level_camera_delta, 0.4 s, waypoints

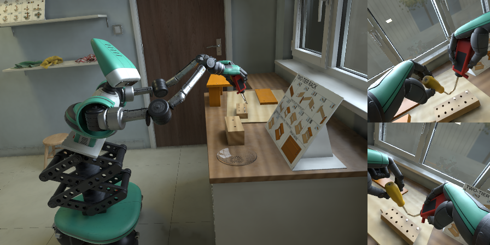R 251 338 1415, 35 86 37, 91 -40 8, 26, tips -4 25 121, 22 58 123, 5 74 125, -13 77 121, -28 70 109. L 247 339 1524, 42 84 -34, -84 50 20, 16, tips 15 -30 124, 25 -64 126, 6 -59 124, -10 -43 56, -22 -42 50. Base. Camera 1291, -3 36 93, 100 9 0

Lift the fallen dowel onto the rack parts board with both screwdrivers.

R536514506500500493486t513544481i499494497m500478492r500493499l505499500 L537515505498500493485t506456476i494534482m500513494r500500500l501501501 B500500500
